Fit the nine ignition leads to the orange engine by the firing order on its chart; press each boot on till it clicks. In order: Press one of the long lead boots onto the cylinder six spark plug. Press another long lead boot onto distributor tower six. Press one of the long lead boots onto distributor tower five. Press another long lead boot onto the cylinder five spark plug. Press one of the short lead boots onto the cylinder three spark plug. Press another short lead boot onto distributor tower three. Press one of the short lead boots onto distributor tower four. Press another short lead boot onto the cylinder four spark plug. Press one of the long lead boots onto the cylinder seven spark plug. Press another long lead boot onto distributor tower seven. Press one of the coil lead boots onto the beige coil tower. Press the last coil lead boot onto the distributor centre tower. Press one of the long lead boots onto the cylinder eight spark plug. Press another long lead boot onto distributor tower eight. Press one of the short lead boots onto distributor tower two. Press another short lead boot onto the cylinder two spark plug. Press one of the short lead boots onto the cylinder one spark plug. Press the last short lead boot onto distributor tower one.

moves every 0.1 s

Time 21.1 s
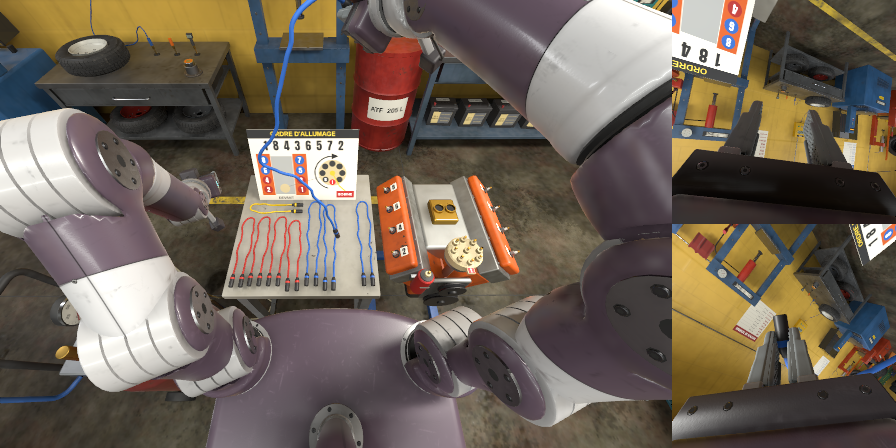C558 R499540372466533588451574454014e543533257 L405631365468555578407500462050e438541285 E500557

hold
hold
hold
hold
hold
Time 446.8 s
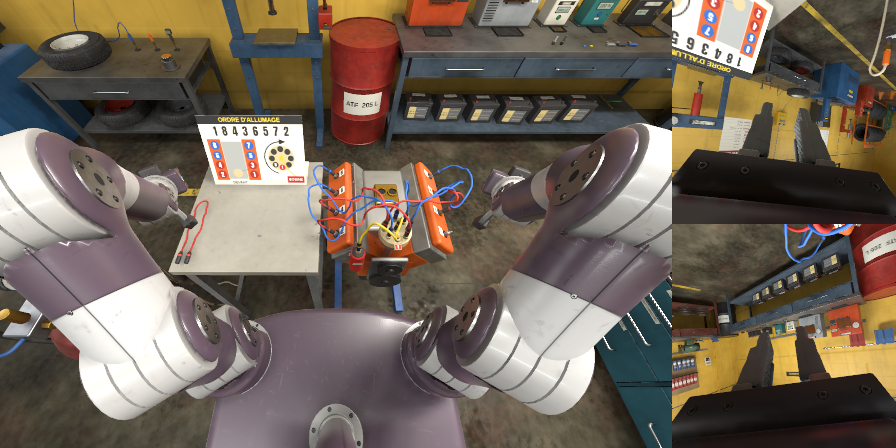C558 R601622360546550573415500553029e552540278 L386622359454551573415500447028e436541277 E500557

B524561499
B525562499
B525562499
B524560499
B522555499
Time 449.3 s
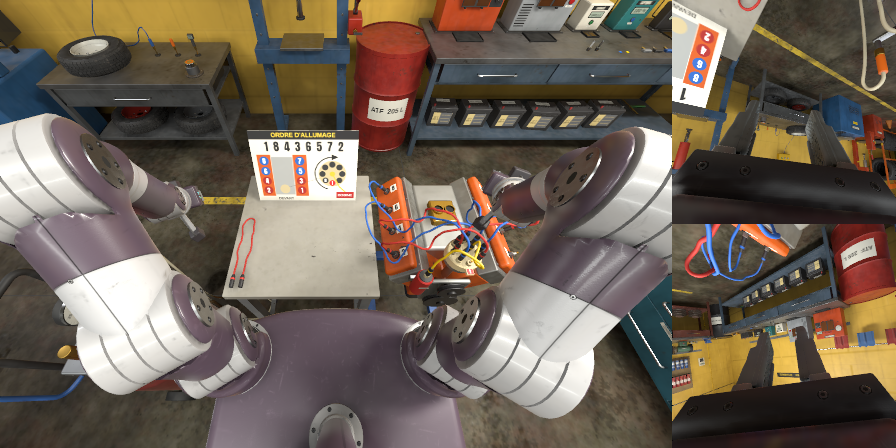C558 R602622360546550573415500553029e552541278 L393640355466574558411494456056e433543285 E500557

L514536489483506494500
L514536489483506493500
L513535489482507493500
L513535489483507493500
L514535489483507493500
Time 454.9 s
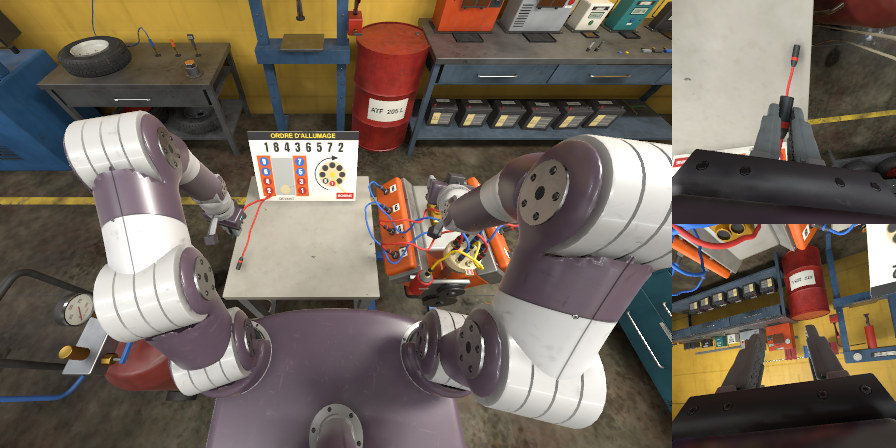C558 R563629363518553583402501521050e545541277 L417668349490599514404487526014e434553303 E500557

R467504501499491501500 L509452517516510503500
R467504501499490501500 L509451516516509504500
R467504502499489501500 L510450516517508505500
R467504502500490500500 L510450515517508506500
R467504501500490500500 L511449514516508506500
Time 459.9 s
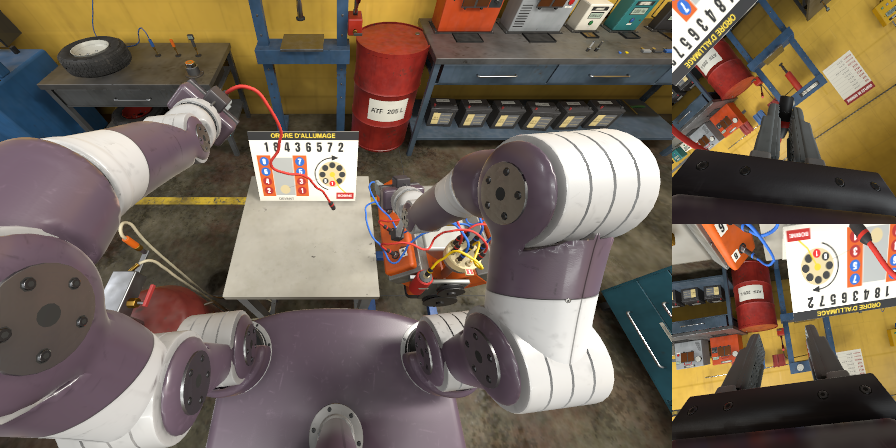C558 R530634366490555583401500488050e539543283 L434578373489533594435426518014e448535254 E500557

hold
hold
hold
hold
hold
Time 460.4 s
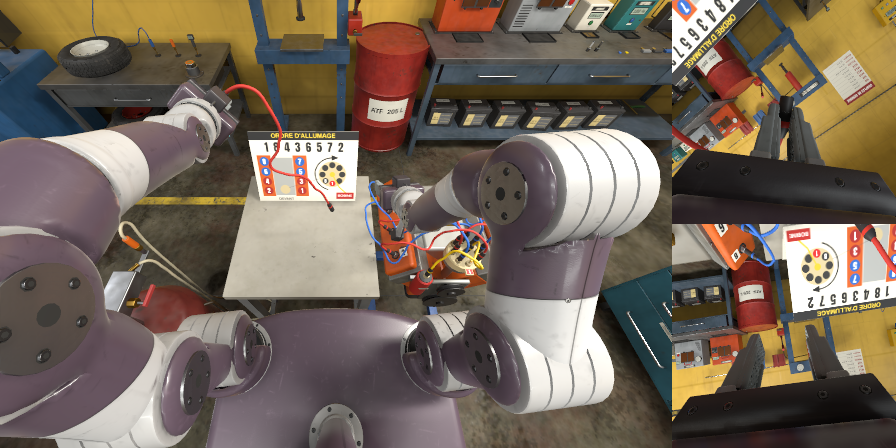C558 R530634366490555583401500488050e539543283 L434578373489533594435426518014e448535254 E500557

hold
hold
hold
hold
hold
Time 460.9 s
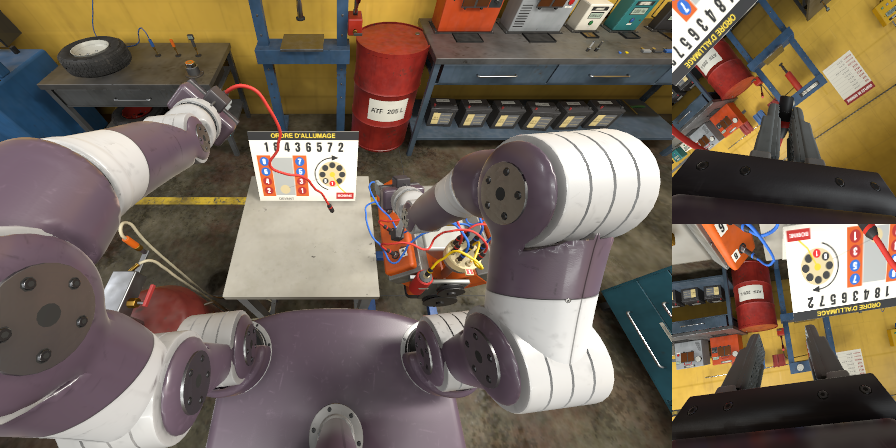C558 R530634366490555583401500488050e539543283 L434578373489533594435426518014e448535254 E500557

hold
hold
hold
hold
hold
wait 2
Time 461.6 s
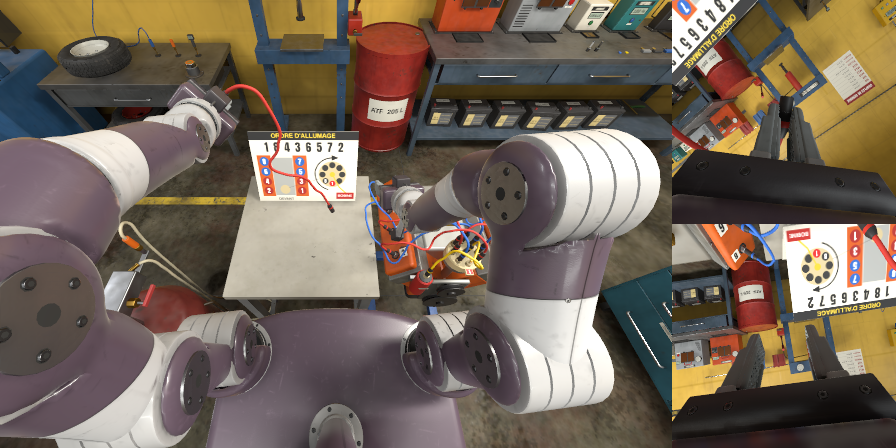C558 R530634366490555583401500488050e539543283 L434578373489533594435426518014e448535254 E500557

hold
hold
hold
hold
hold
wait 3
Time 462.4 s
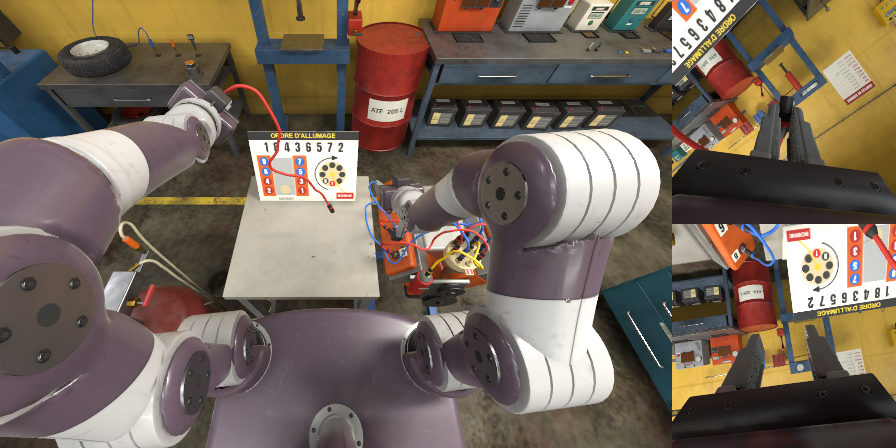C558 R530634366490555583401500488050e539543283 L434578373489533594435426518014e448535254 E500557

hold
hold
hold
hold
hold
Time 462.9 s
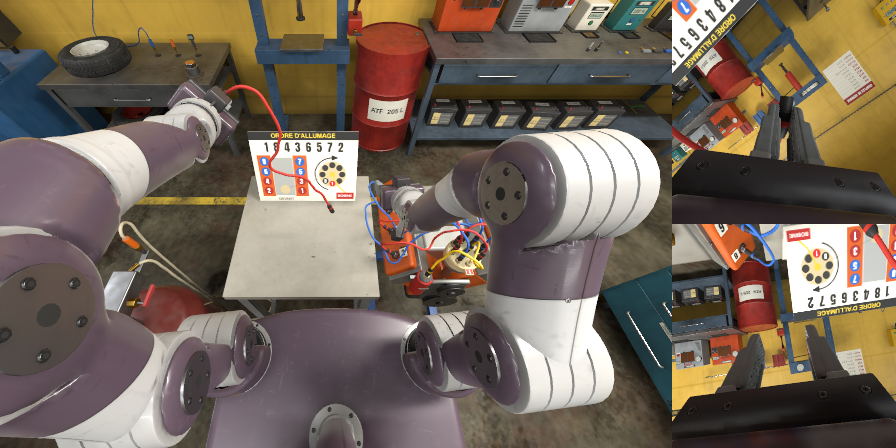C558 R530634366490555583401500488050e539543283 L434578373489533594435426518014e448535254 E500557

hold
hold
hold
hold
hold
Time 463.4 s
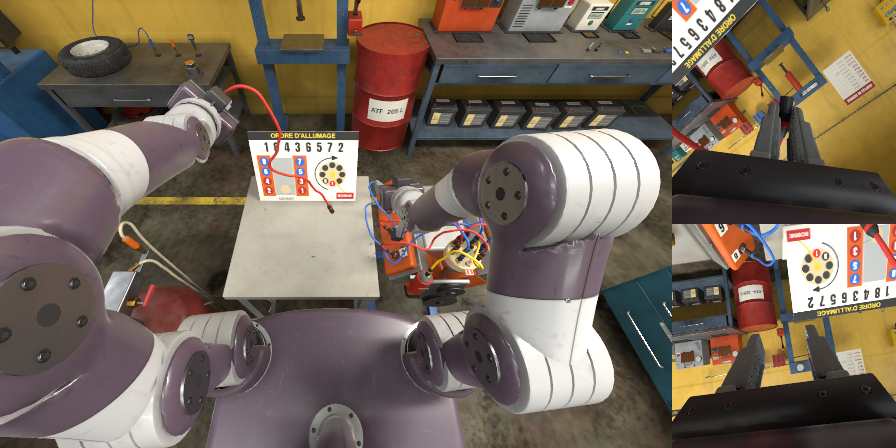C558 R530634366490555583401500488050e539543283 L434578373489533594435426518014e448535254 E500557

hold
hold
hold
hold
hold
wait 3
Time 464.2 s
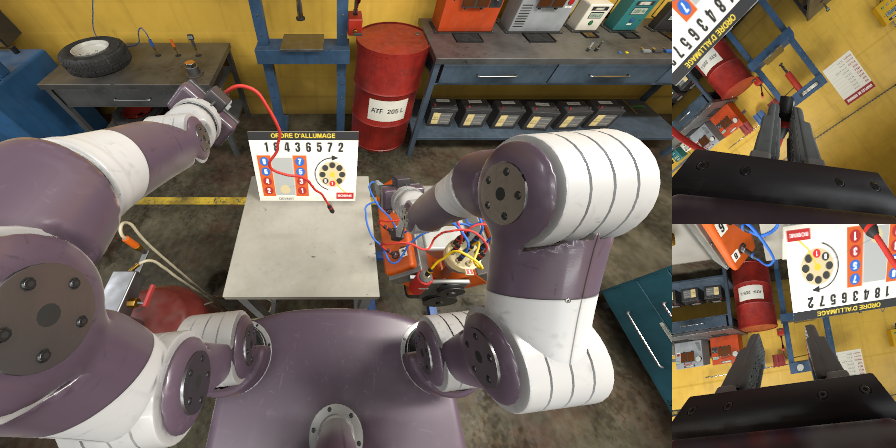C558 R530634366490555583401500488050e539543283 L434578373489533594435426518014e448535254 E500557

R488510500498498497500 Le500507497
R475520500496495494500e488509516 Le500507496
R464528500495493492500 L500499500
R458533501495491490500
R455537500495490489500
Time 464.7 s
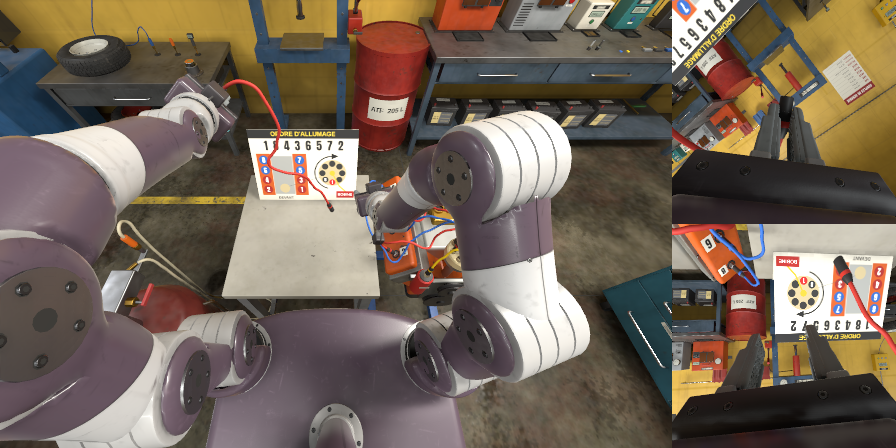C558 R514645366489562578403512477050e532546292 L434576373489533594435426518014e448535253 E500557

R455536500495490489500
R456535499496491489500
R458534499496491489500
R465528499497492491500
R474520499498494493500
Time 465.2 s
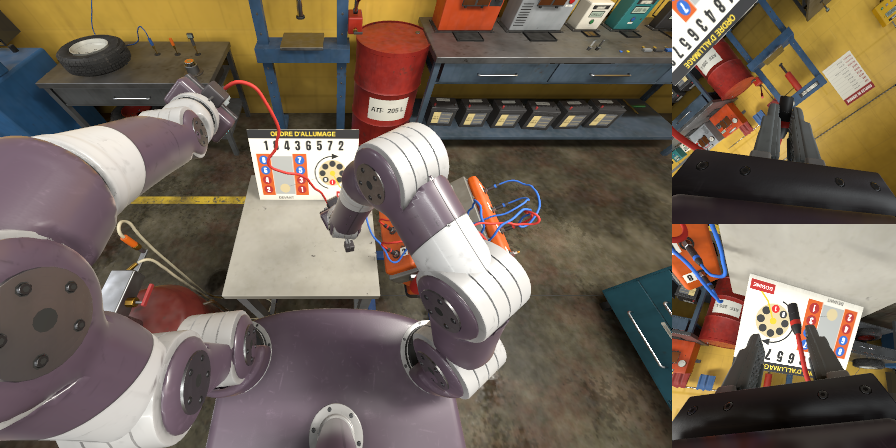C558 R493663367491569572412528462050e514558303 L434576373489533594435426518014e449535253 E500557

R486510499
R496503499
hold
hold
hold
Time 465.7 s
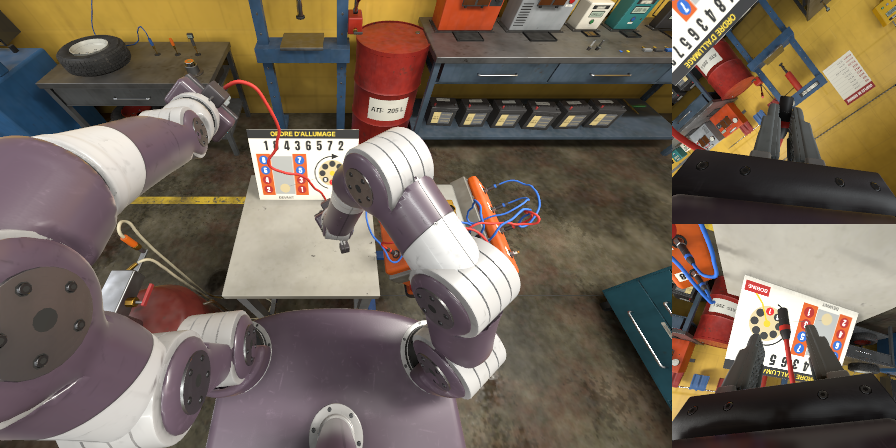C558 R490664367491570571413529461050e510560304 L435576373489533594435426518014e448535253 E500557

hold
hold
hold
hold
hold
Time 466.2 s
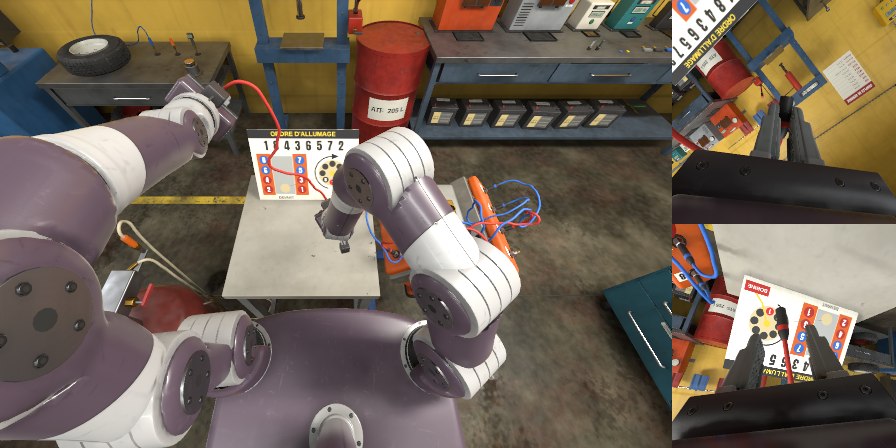C558 R490664367491570571413529461050e510560304 L435576373489533594435426518014e448535253 E500557

hold
hold
R501506506500499500500
R500513513
R500515516501499501500
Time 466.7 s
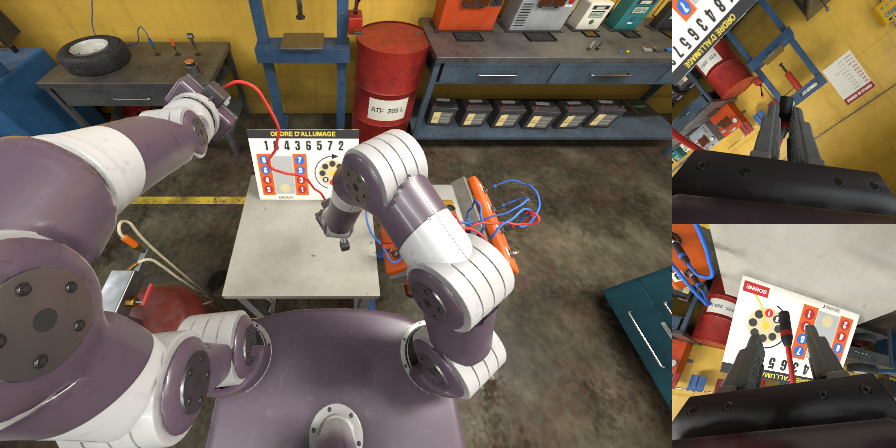C558 R490668371491570571413529460050e510563307 L435576373489533594435426518014e448535254 E500557

R500514515
R500512512
R500509509
R500504505
hold
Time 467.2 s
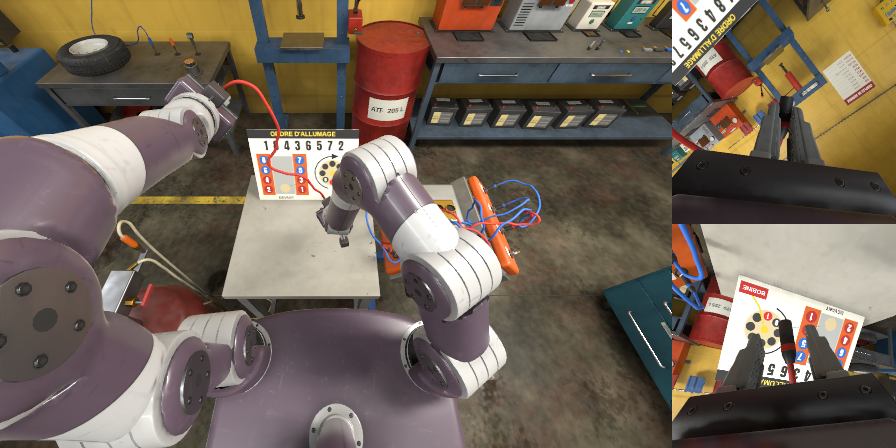C558 R490673376490569571413529460050e509569312 L435576373489533594435426518014e448535253 E500557

hold
R500499498500500500460
R500499499500500500460
R501499499500500500460
R501499499500500500484
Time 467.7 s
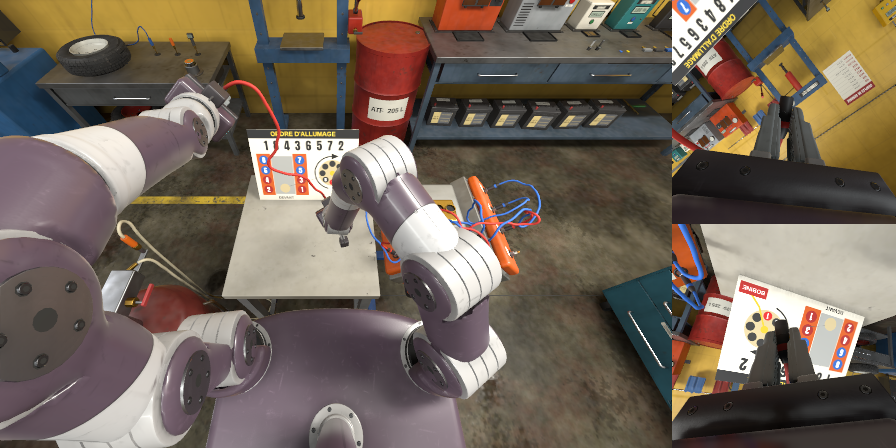C558 R490673376490569571413529460015e509569312 L435576373489533594435426518014e448535253 E500557

hold
hold
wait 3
R507492497498500502500 L505507497498500496500
R514483495494501503500 L509516496495499491500
R521475492491501504500 L513524495493498487500
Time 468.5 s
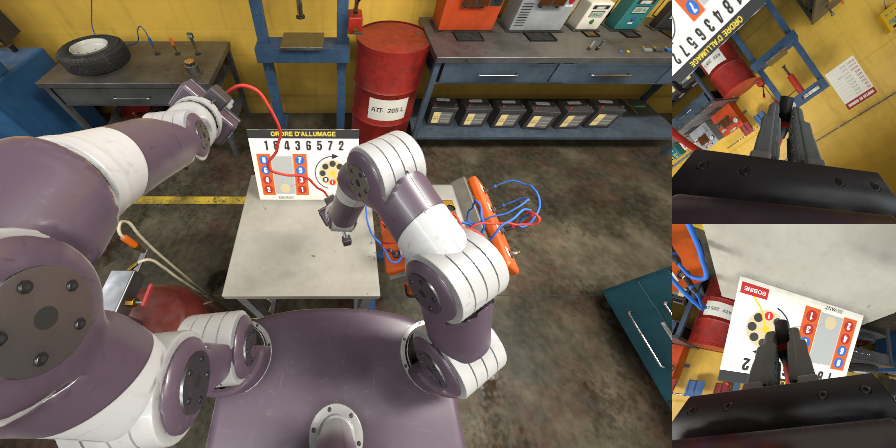C558 R492670375489572569412525459015e513565311 L436580372490536593431431520014e449535254 E500557

R526471491489502506500 L516528494491497485500
R528469490488503506500 L517530494490497485500
R528469490487503506500 L517529494490497485500
R525473491489504504500 L514526495491496487500
R522477493492505502500 L512521495493497490500
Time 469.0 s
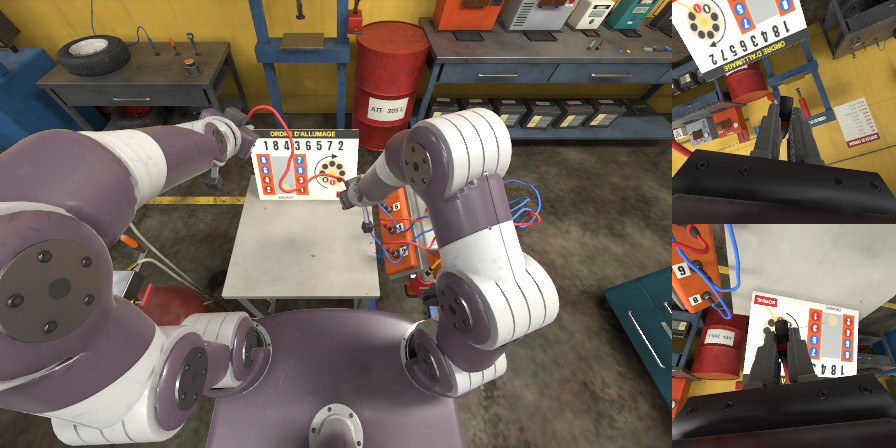C558 R504656371483582555409509459015e528551301 L442594370496551586415453524014e447535259 E500557

R519479495493505501500 L511519495493497491500
R517481495494505500500 L509517496494497492500
R515485495495505499500 L507514497495497493500
R514488496496505499500 L507512497495497494500
R514487496496505499500 L507511496495498495500
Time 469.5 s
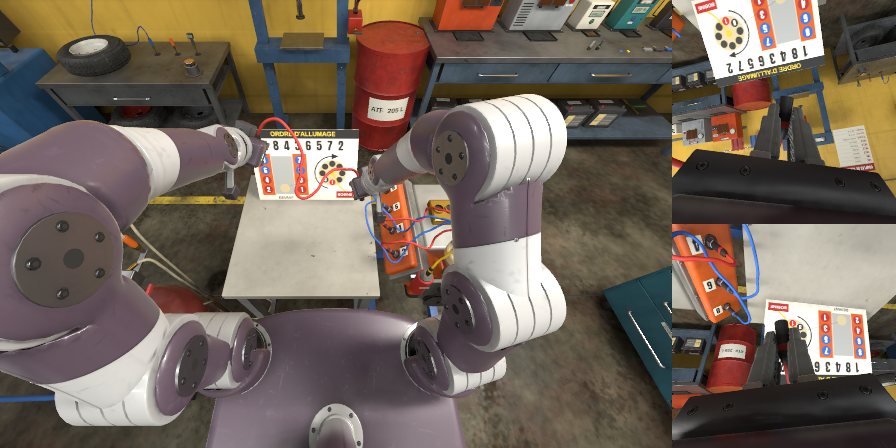C558 R513646368487588547406504467015e532544296 L447604369500562579407470524014e447534263 E500557

R513486495496505500500 L507512496495498495500
R516482494495506500500 L510516496494496493500
R520478494493507499500 L512521495492495492500
R523475493492508499500 L514524494491494491500
R525472492492509500500e508486491 L515527494490492490500e501501509
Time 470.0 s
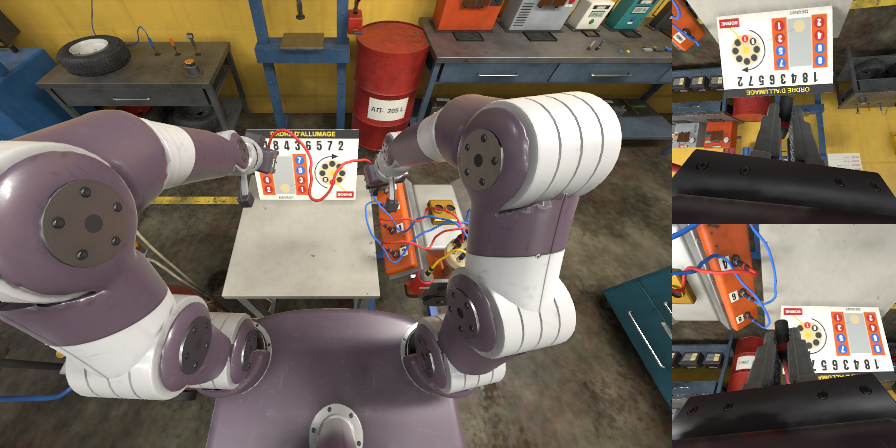C558 R521637366492591540403502476015e536540290 L452613367503570571403484520014e448534269 E500557

R525472492492510500500 L515528494489492491500
R520478493493508499500 L513523494490493493500
R514484495495506499500 L509516495493495495500
R507491497497503500500 L505507497497497497500
hold
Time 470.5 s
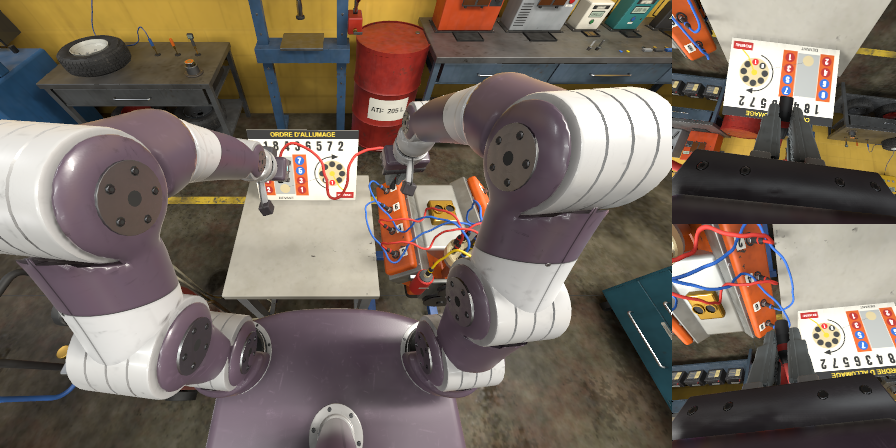C558 R531627363497596529401500490015e539537286 L457626365505580560400499509014e449537276 E500557

L500499498
hold
hold
hold
hold
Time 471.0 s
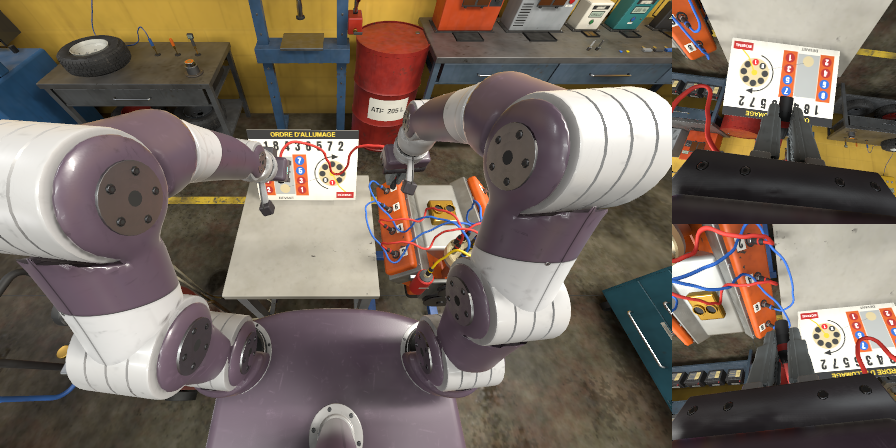C558 R532627363497596529401500490015e539537287 L457626365505580560400499509014e449537276 E500557

hold
hold
hold
hold
hold
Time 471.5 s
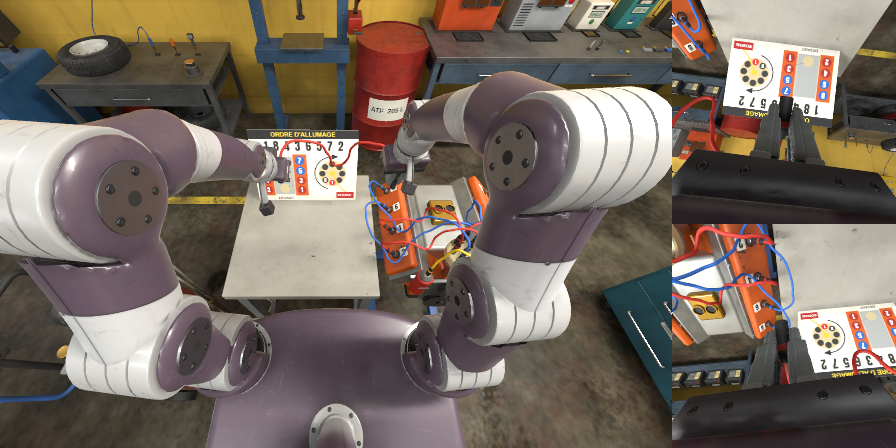C558 R532627363497596529401500490015e539537287 L457626365505580560400499509014e449537276 E500557

hold
hold
hold
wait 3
B500499500
B499493500
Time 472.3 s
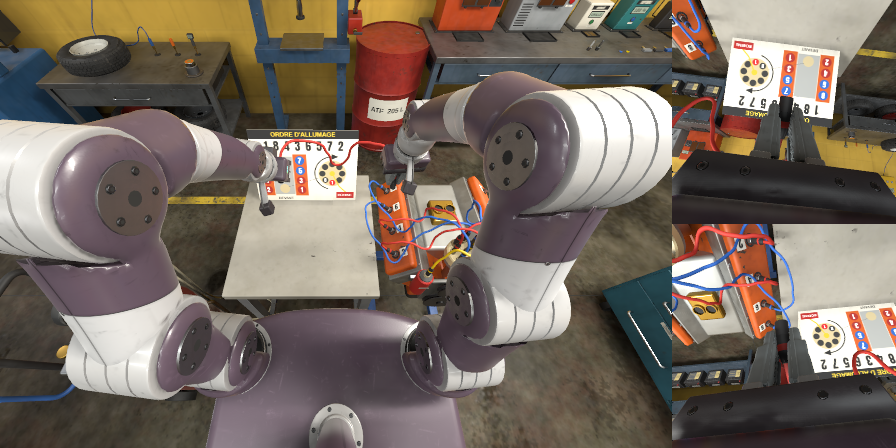C558 R532627363497596529401500490015e539537287 L457626365505580560400499509014e449537276 E500557

B497485500
B495475500
B493466500
B492458500
B491451499
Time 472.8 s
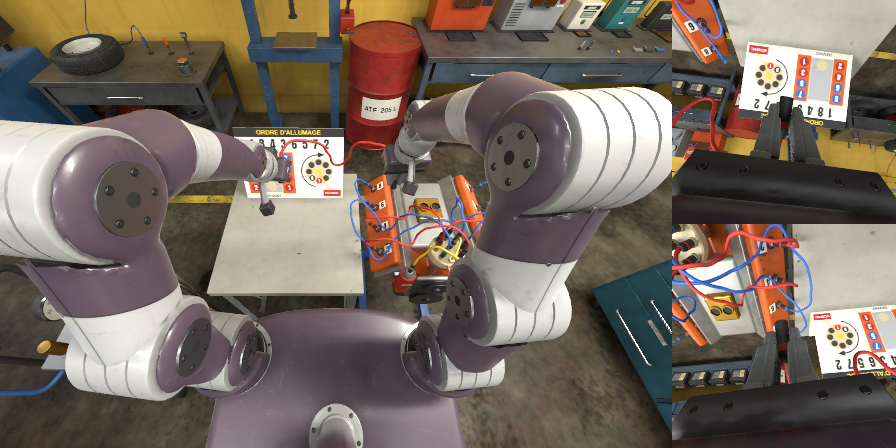C558 R532627363497596529400500490015e537537287 L458625365505580560400499509014e447536276 E500557

B489445499
B488440499
B488435500
B487432500
B487430499
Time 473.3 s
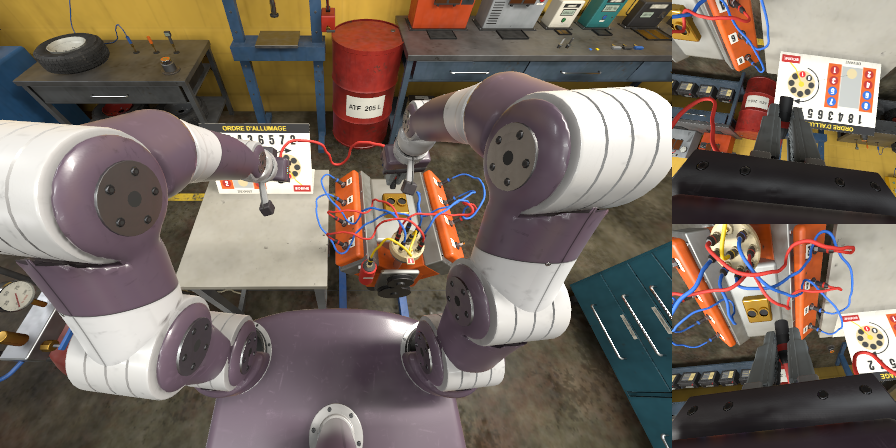C558 R532627363497596529400500490015e540537286 L457626365505580560400500509014e450536276 E500557

B487430499
B487431500
B487434500
B488437499
B488441499
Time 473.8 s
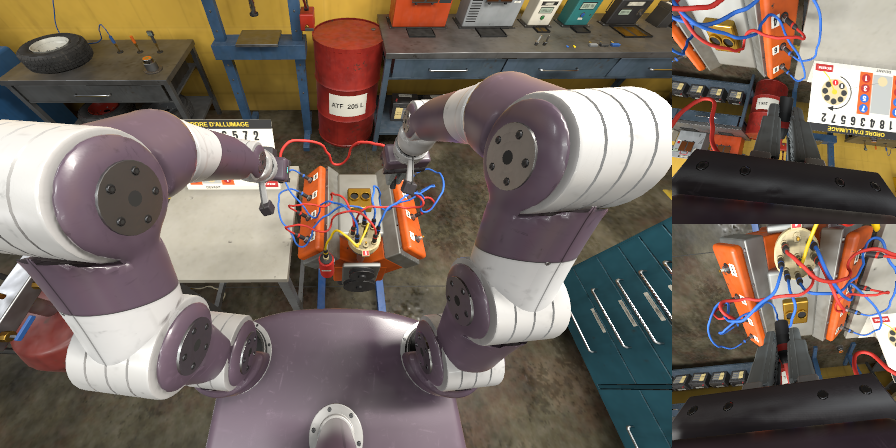C558 R531627363497596529401500490015e535537287 L457626365505580560400499509014e445537277 E500557

B489447500
B491454500
B493462499
B494470499
B496479500
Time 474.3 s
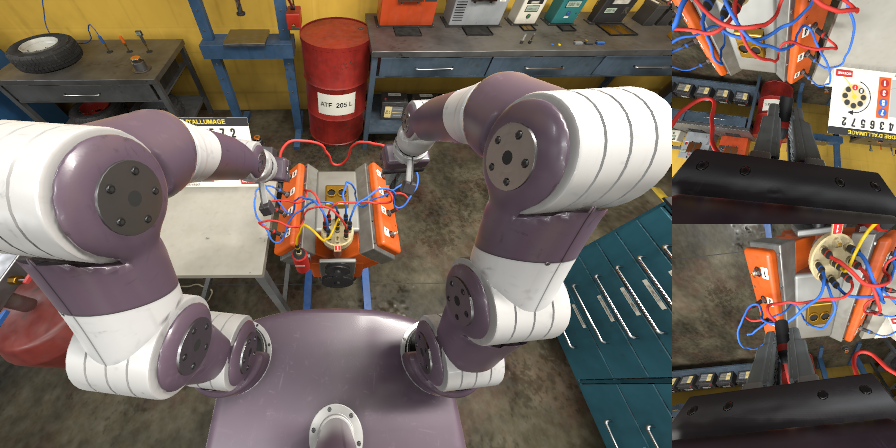C558 R531627363497596529401500490015e536537287 L457625365505580560400499509014e446536276 E500557

B498488500
hold
hold
hold
hold
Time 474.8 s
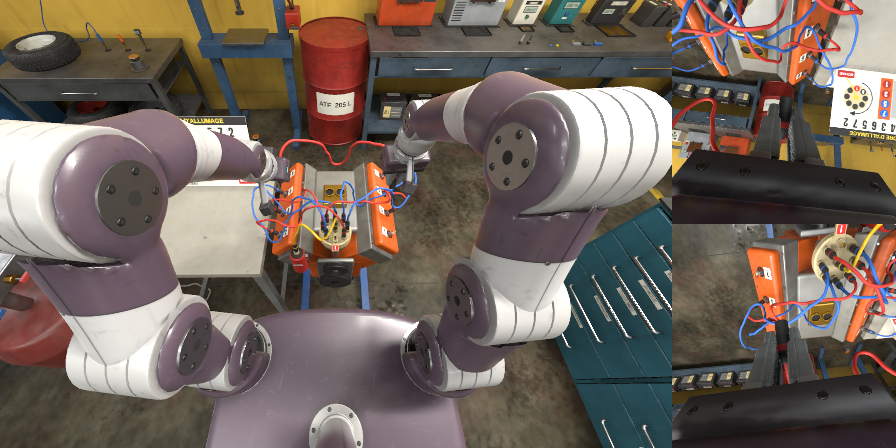C558 R532627363497596529401500490015e540537287 L457626365505580560400499509014e449537276 E500557

hold
hold
hold
hold
hold
